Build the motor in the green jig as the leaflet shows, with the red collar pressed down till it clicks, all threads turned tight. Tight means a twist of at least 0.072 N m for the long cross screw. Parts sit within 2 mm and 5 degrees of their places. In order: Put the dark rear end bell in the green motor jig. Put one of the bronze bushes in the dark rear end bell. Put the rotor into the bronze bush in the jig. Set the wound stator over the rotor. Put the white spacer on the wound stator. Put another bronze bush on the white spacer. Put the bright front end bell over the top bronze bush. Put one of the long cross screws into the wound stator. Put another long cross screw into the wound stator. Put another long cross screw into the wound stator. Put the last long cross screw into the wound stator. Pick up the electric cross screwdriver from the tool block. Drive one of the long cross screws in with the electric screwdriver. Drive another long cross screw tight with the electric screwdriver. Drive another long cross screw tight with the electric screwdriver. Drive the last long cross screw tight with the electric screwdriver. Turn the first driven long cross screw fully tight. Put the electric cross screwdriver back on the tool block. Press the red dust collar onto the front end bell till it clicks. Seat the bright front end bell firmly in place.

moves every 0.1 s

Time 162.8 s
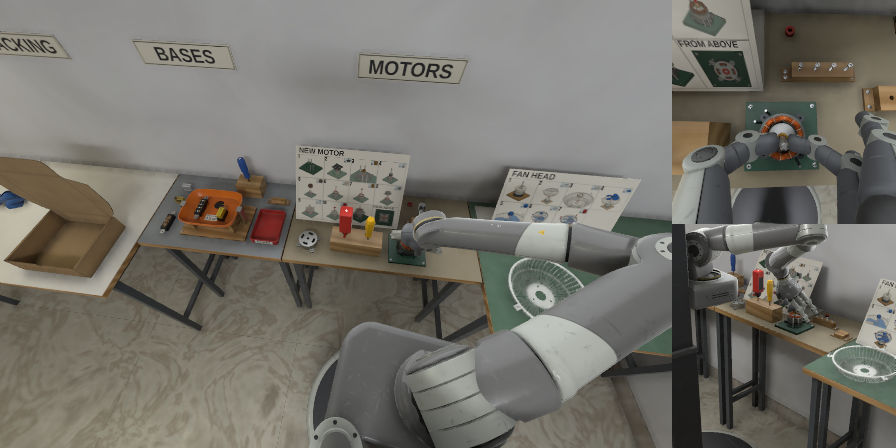C556 R571705373510590543598498481007t500482658i530600674m500513660r470600674e633594292

R500498500t500499500m500501500
R500498500t500497500m500502500
R500497500t500496500m500504500
R500495499t500493500i500507496m500509500r500507496
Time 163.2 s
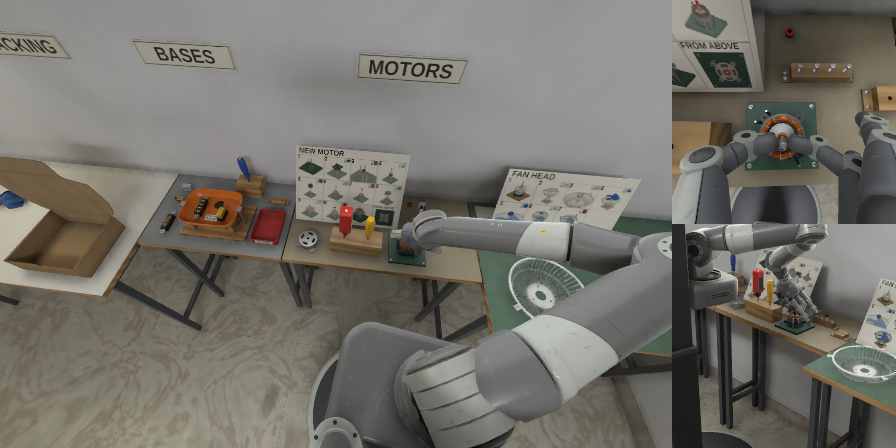C556 R571704372510590543598498481013t500479658i530600674m500516660r470600674e633593292

R499491498t500496500i500515491m500507500r500515490e502495495
R499486495i500516490r500516490
R499481492i500515489r500514490
R498478489i500510492r500511492
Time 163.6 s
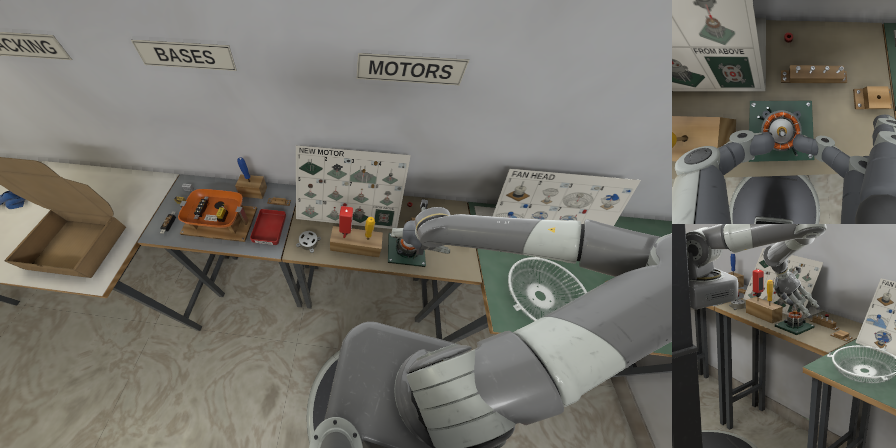C556 R570698370510590543598498481022t500476658i530619662m500521660r470618662e632589289

R497478488i500507494r500507494e499481486
R498480489r500504496
R499485492i500502498r500501499
R498491495
